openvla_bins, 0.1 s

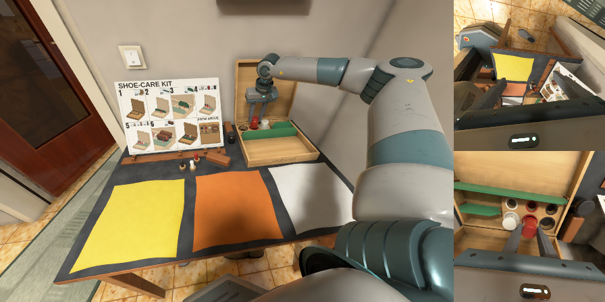R 141 -161 760, -4 55 83, -99 9 -11, 39. L -526 -20 290, 45 50 74, -45 -59 67, 128. Head -26 41. Camera 460, 0 -75 -66

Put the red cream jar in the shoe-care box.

128 129 129 128 128 128 50 128 128 128 128 128 128 255 128 128
